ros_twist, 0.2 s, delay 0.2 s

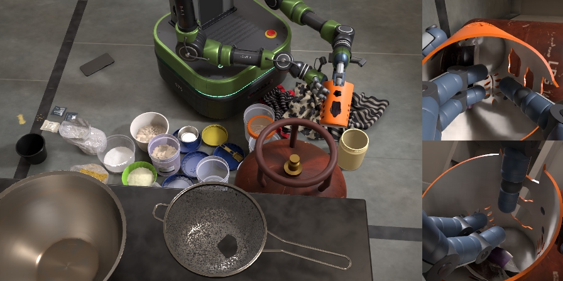R 588 14 354, 96 -18 20, -26 -82 51, 95, tips 0 -58 145, 12 54 147, -12 56 147. L 587 19 368, 57 -71 -41, 21 -35 91, 11, tips 0 15 146, 12 -13 146, -12 -14 146. Camera 1228 -1002 1708, -47 35 -81, 64 77 -4

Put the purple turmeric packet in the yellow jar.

right_twist: {linear: {x: 0.000, y: 0.000, z: 0.000}, angular: {x: 0.00, y: 0.00, z: 0.00}}
right_gripper: {position: 0.080}
right_thumb: {thumb_x: 0.000, thumb_y: 0.000, thumb_z: 0.000}
right_index: {index_x: 0.000, index_y: 0.000, index_z: 0.000}
right_middle: {middle_x: 0.000, middle_y: 0.000, middle_z: 0.000}
left_twist: {linear: {x: -0.006, y: 0.004, z: -0.013}, angular: {x: 0.22, y: 0.18, z: 0.00}}
left_gripper: {position: 0.012}
left_thumb: {thumb_x: 0.000, thumb_y: 0.000, thumb_z: 0.000}
left_index: {index_x: 0.000, index_y: 0.000, index_z: 0.000}
left_middle: {middle_x: 0.000, middle_y: 0.000, middle_z: 0.000}
